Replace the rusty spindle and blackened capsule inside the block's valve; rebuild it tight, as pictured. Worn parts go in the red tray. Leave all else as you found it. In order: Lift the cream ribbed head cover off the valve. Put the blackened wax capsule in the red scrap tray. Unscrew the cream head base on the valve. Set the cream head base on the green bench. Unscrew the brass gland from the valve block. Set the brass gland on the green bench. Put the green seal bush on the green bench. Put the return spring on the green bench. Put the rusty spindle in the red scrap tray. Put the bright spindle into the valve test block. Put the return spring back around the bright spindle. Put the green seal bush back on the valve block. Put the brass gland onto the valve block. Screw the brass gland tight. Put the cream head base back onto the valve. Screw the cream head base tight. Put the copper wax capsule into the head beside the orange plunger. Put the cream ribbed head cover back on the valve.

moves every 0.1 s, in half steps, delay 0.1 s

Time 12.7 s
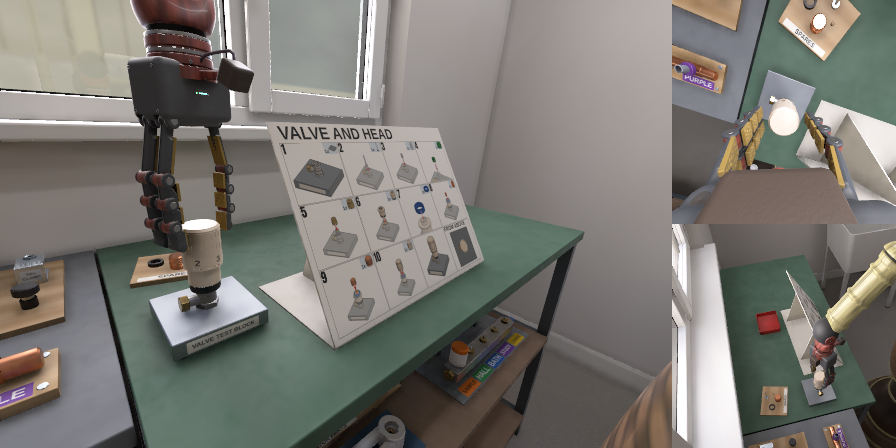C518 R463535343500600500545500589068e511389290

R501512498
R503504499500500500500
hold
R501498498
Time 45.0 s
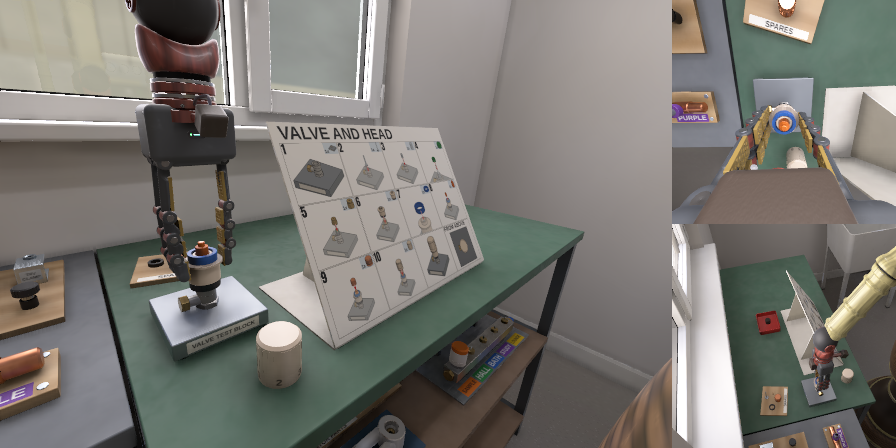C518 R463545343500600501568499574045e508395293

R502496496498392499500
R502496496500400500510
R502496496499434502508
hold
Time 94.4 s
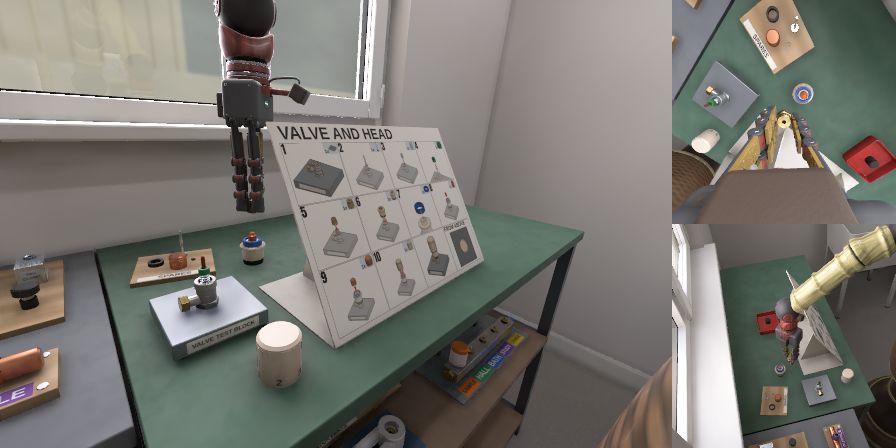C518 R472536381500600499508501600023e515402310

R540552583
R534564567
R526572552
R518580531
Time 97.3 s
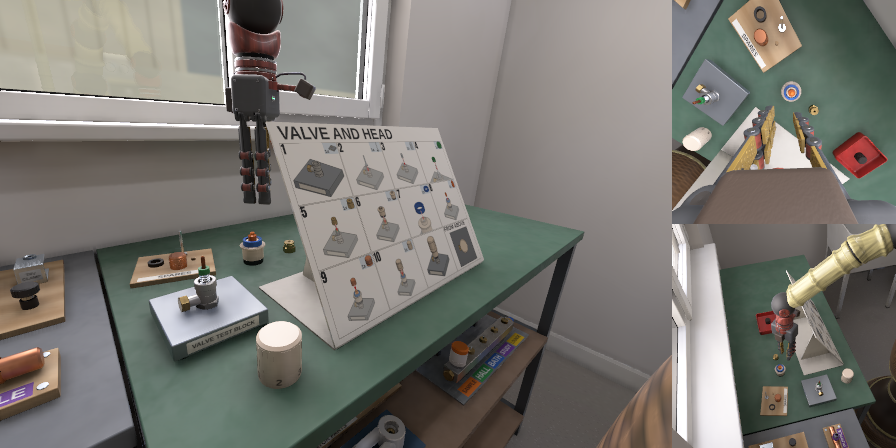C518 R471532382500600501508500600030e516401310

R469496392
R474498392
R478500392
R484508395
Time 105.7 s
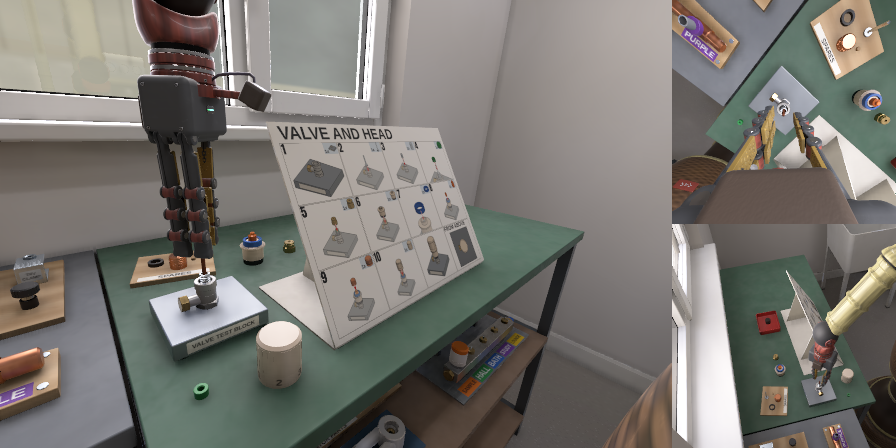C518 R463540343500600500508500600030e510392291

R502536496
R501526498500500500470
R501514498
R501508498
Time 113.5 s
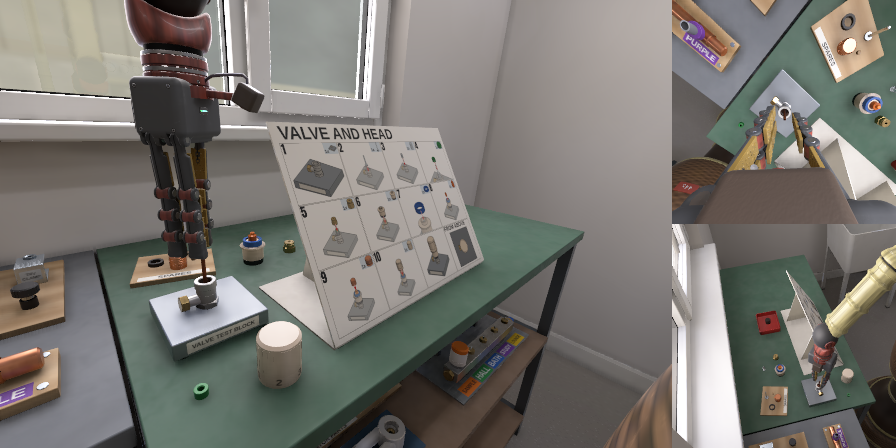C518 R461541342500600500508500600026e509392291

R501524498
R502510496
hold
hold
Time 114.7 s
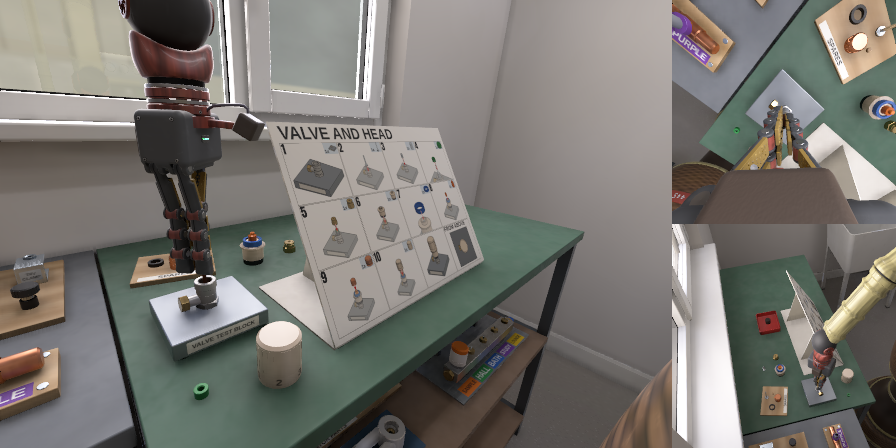C518 R461546343500600500508500600003e507395293

R495450538
R492468574
R492482600
R503492614
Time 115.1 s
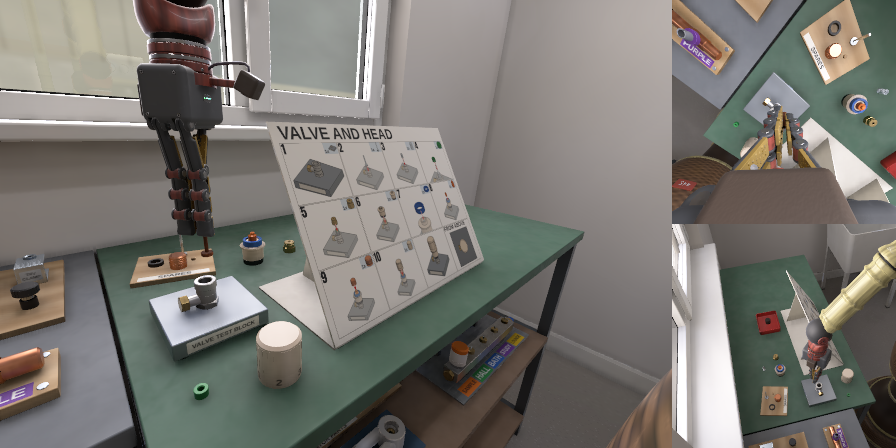C518 R460535350500600500508500600003e510392294

R514496615
R529496611
R540496606
R552496600
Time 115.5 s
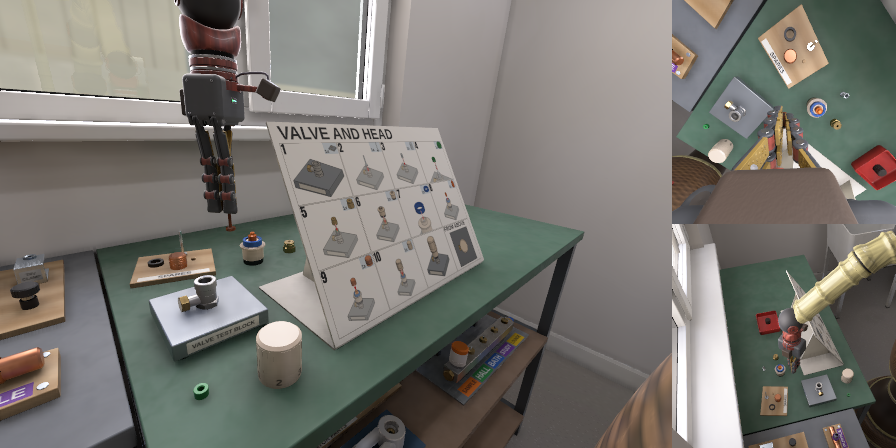C518 R461535371500600499508501600003e510401306

R563498595
R572500590
R580500583
R585502578
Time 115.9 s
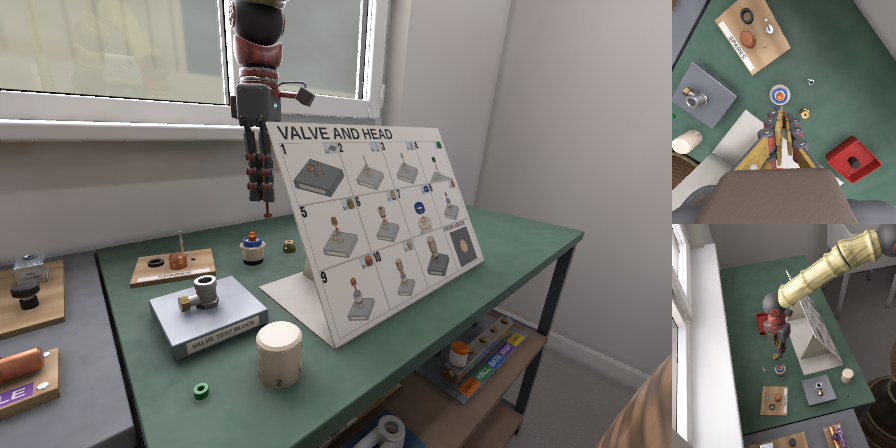C518 R474535394500600499508501600003e516407317

R586502574
R587504573
R587504573
R588508575
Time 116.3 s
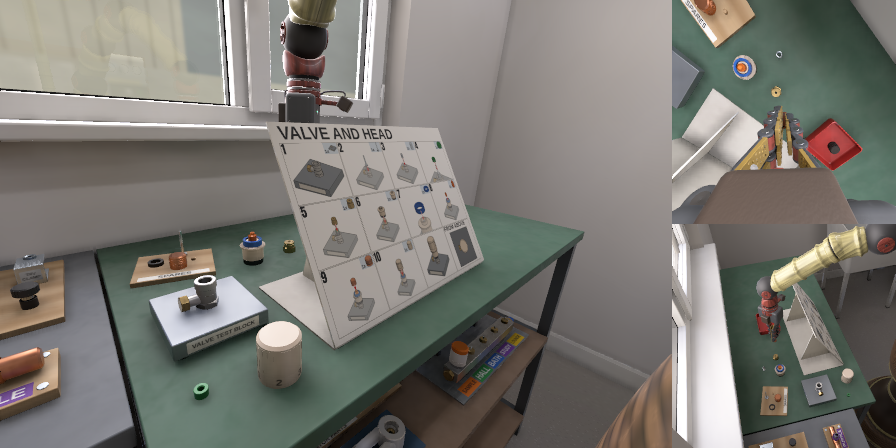C518 R491536411500600499508501600003e524413326

R587512573
R585518572
R579522567
R559528548
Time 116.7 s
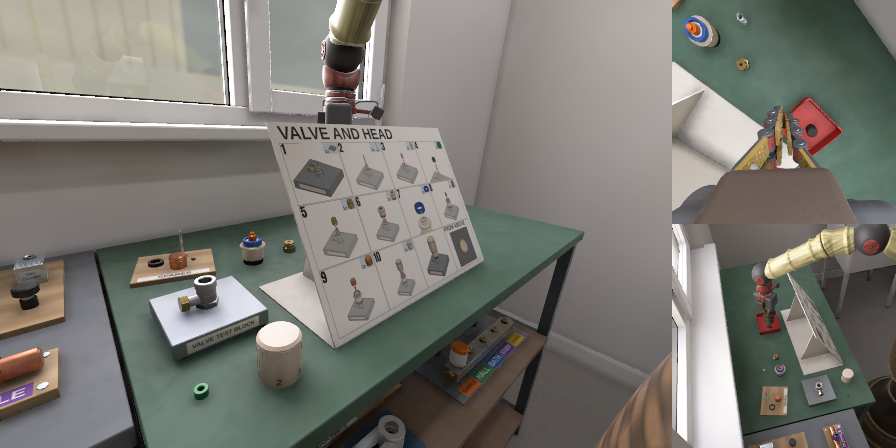C518 R508539426500600499508501600003e533423335

R536528526
R515516510
hold
hold
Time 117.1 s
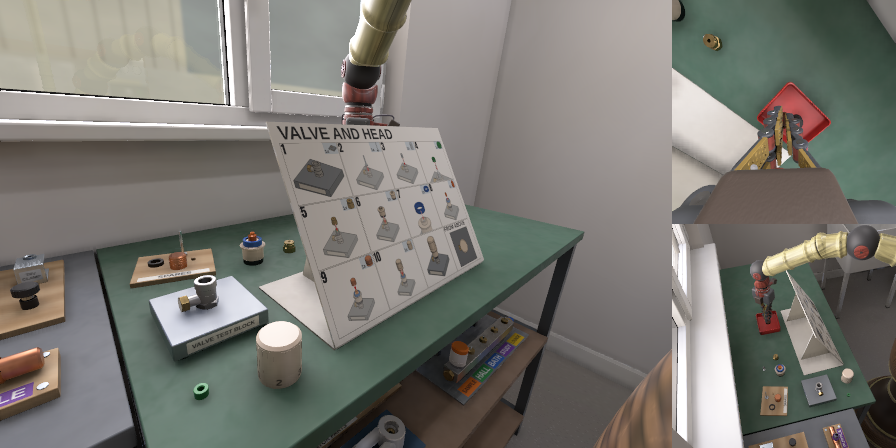C518 R517545434500600499508501600003e537431340

hold
hold
R504508495
R505518494
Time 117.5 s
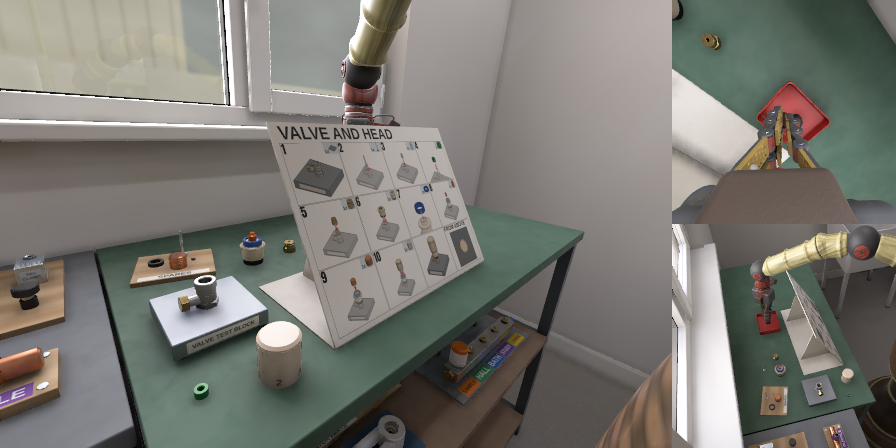C518 R517545434500600500508500600003e537431340

R506538492
R503546495
R502544496
R501528498500500500510
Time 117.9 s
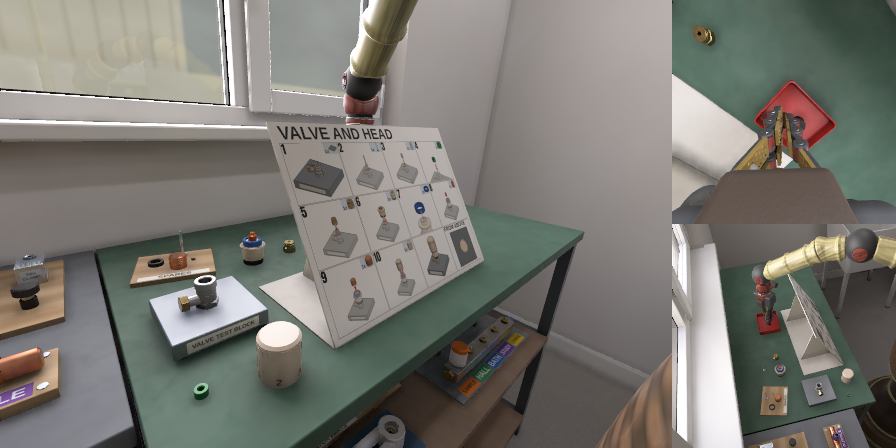C518 R518552433500600500508500600003e537435341

R501510498502500501509
R500502496
hold
hold
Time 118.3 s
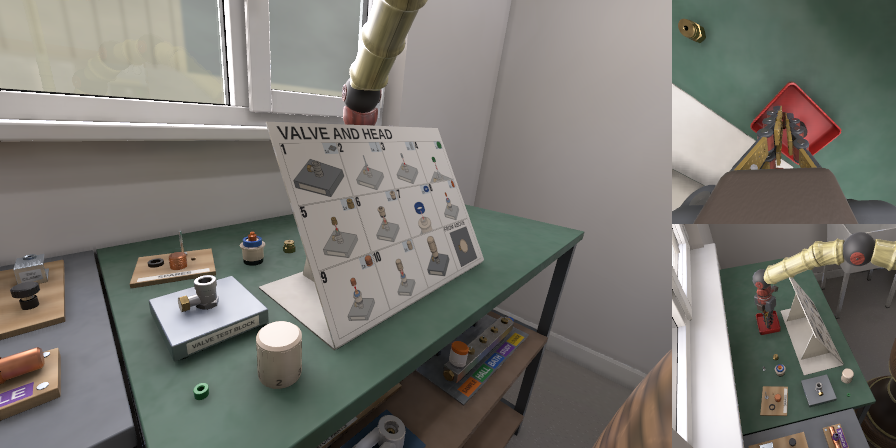C518 R518557434500600500508500600008e537438342

hold
hold
hold
R502484496
R502470496
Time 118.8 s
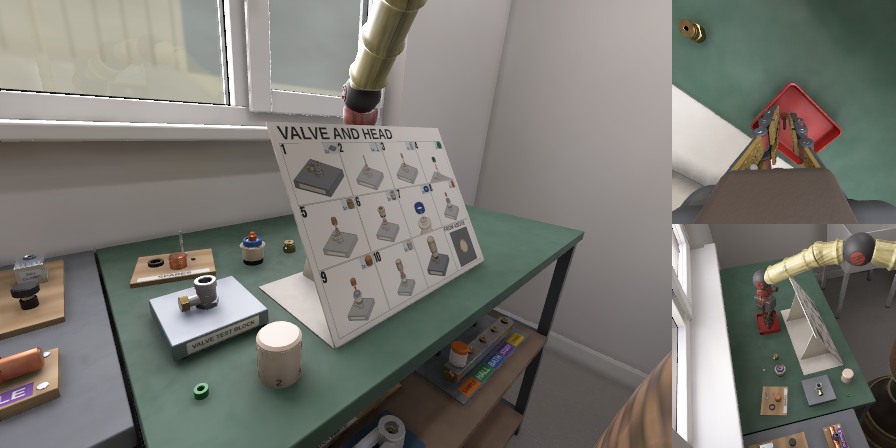C518 R518557433500600500508500600015e537438342

R502454496
R498448495500500500511
R485450490
R465460481
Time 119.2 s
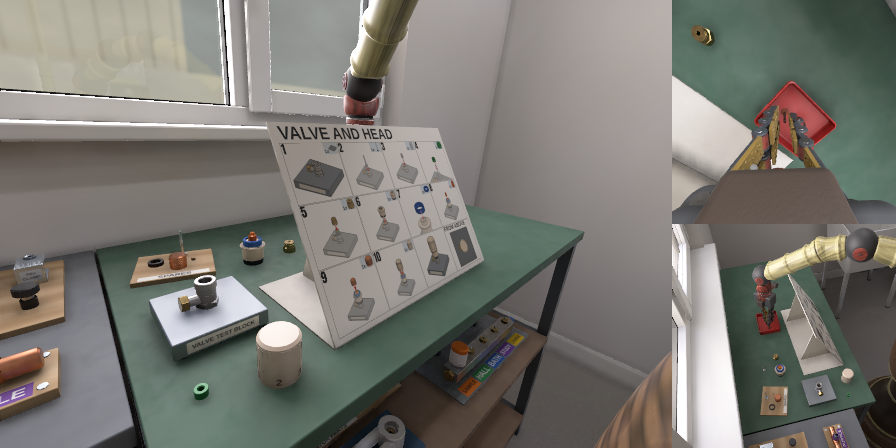C518 R518550433500600500509500600015e537433340

R438472468
R414484457
R401490453
R400494450
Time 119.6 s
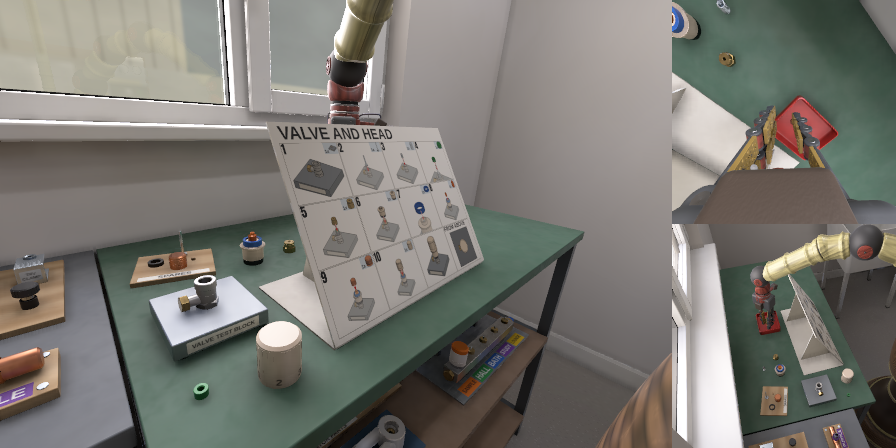C518 R506545428500600500508500600026e531427336

R402494451
R402496451
R401496453
R401496453
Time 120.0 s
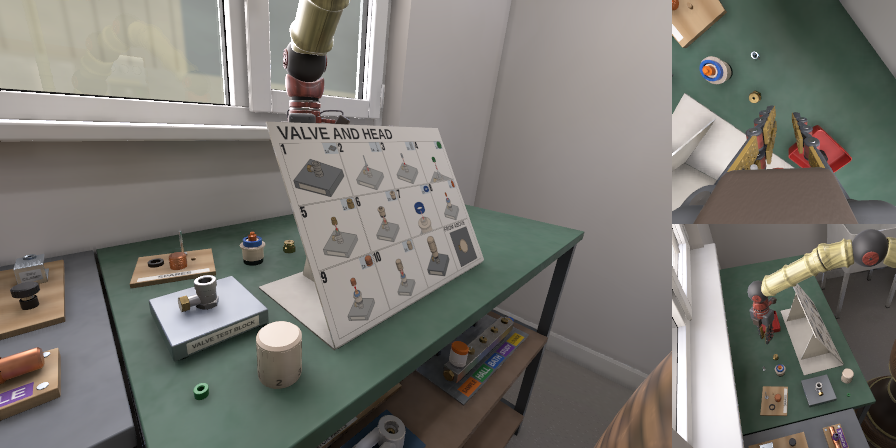C518 R486544418500600500508499600026e521425331

R399496452
R400496450
R402496451
R402496451
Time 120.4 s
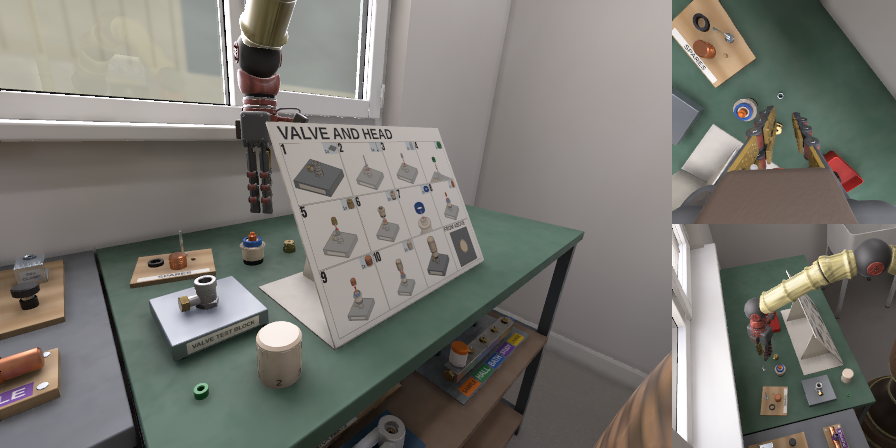C518 R465544409500600500509500600026e510425327

R401498453
R401498453
R403500452
R411498455
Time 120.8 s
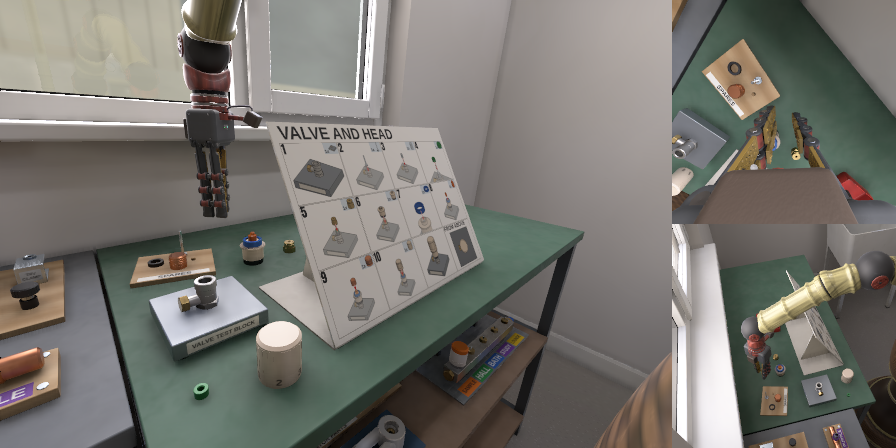C518 R445545400501600500509500600026e499428322

R430500465
R456500477
R479500488
hold
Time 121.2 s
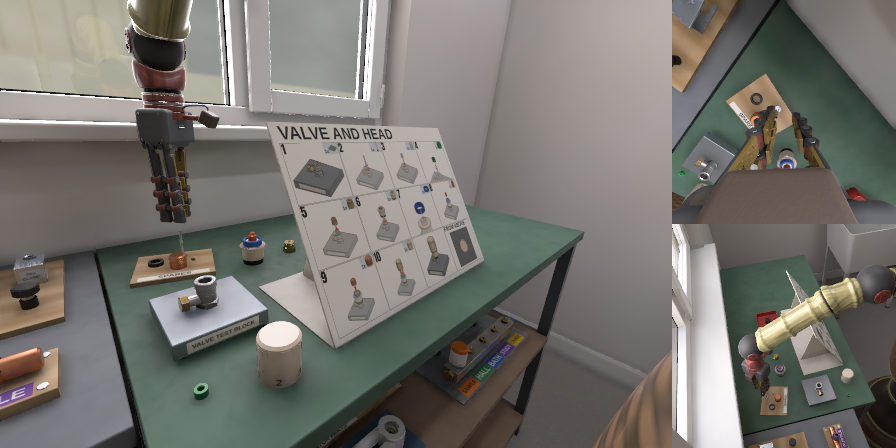C518 R430546393501600500508500600026e492431318

hold
R502494496
hold
hold
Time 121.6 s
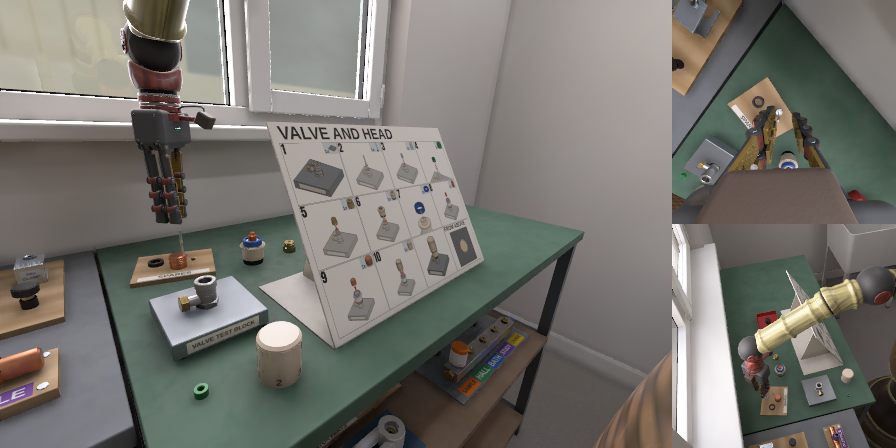C518 R429546392500600500509500600026e491432318

hold
R507496486
R509496476
R509496477
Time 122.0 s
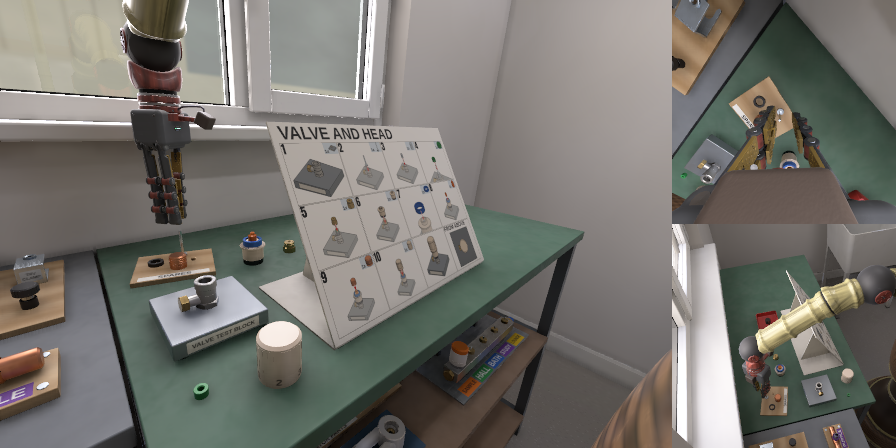C518 R429546391500600500508500600026e491431318

hold
R502496496
hold
hold
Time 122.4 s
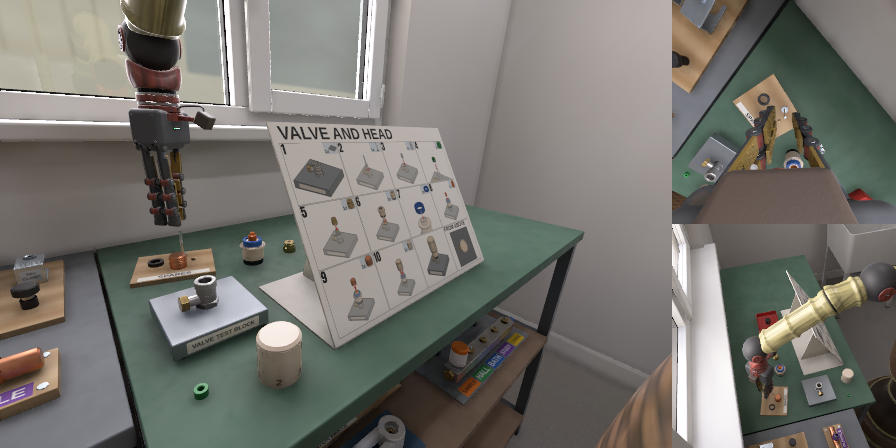C518 R430546389500600500508500600026e492429317

hold
hold
R501516498
R501536498
R504546497
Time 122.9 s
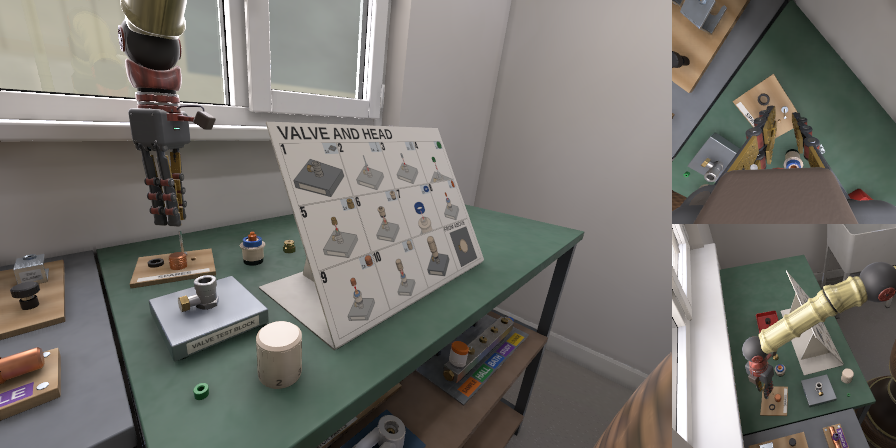C518 R430546389500600500508500600026e492429317

R501536498500498500474
R501522498
R502510496
hold
